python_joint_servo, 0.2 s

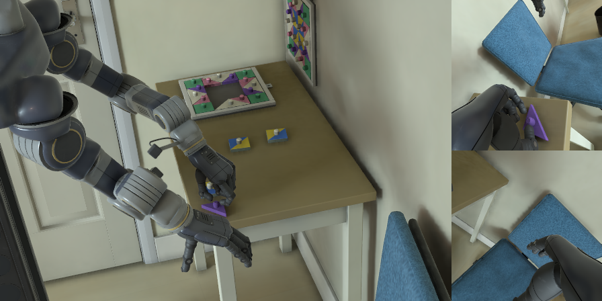R joints -36 35 91 133 -4 -111 -64, 342 -319 92, 0 0 -100, 100 0 0, 96, tips 15 -12 123, 21 106 124, 4 106 125, -13 107 122, -28 104 102. L joints 34 43 -92 107 30 -64 23, 397 -41 19, 3 -3 -100, -65 76 -4, 12, tips 17 -28 107, 17 -66 108, 7 -43 74, -10 -40 66, -22 -39 59. Torso joints 528. Base. Camera 227 -1346 1001, 13 83 -54, 97 -21 -9
right.servo_j([-0.636, 0.619, 1.591, 2.314, -0.067, -1.946, -1.109])
right.gripper.move(0.096)
right.move_thumb(0.015, -0.012, 0.123)
right.move_index(0.021, 0.106, 0.124)
right.move_middle(0.004, 0.106, 0.125)
right.move_ring(-0.013, 0.107, 0.122)
right.move_little(-0.028, 0.104, 0.102)
left.servo_j([0.586, 0.759, -1.613, 1.869, 0.525, -1.112, 0.395])
left.gripper.move(0.012)
left.move_thumb(0.017, -0.028, 0.107)
left.move_index(0.017, -0.066, 0.108)
left.move_middle(0.007, -0.043, 0.074)
left.move_ring(-0.010, -0.040, 0.066)
left.move_little(-0.022, -0.039, 0.059)
torso.move(0.528)
base.move(0.000, 0.000, 0.000)

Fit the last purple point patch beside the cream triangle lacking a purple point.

left.servo_j([0.604, 0.739, -1.638, 1.852, 0.506, -1.085, 0.385])
left.gripper.move(0.007)
left.move_thumb(0.017, -0.032, 0.107)
left.move_index(0.017, -0.061, 0.108)
